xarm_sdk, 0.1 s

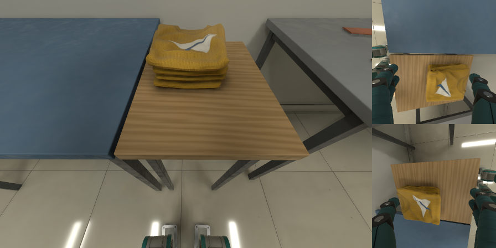R 421 -161 259, 24 1 -97, -97 1 -24, 126, tips 0 -75 145, 12 74 146, -12 74 146. L 428 152 257, 24 0 -97, 97 0 24, 126, tips 0 76 145, 12 -74 147, -12 -74 147. Base. Head 0 55. Camera 180 0 229, 57 0 -82, 0 -100 0
right.set_servo_cartesian([421.4, -160.7, 259.1, -165.9, 0.6, -90.3])
right.set_gripper_position(850)
right.move_thumb(0.0, -74.9, 145.4)
right.move_index(11.5, 73.9, 146.4)
right.move_middle(-11.5, 73.9, 146.5)
left.set_servo_cartesian([428.1, 151.9, 257.3, 165.9, -0.2, 90.0])
left.set_gripper_position(850)
left.move_thumb(0.0, 75.7, 145.3)
left.move_index(11.5, -73.9, 146.7)
left.move_middle(-11.5, -73.7, 146.5)
base.move(0.0, 0.0, 0.0)
head.move(0.0, 55.0)

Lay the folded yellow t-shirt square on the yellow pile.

right.set_servo_cartesian([419.3, -173.7, 267.0, -166.9, 0.6, -90.8])
right.move_thumb(0.0, -75.2, 145.2)
right.move_index(11.5, 74.3, 146.2)
left.set_servo_cartesian([425.9, 164.9, 265.3, 166.9, -0.2, 90.0])
left.move_thumb(0.0, 76.4, 145.2)
left.move_index(11.5, -74.0, 146.2)
left.move_middle(-11.5, -73.9, 146.1)
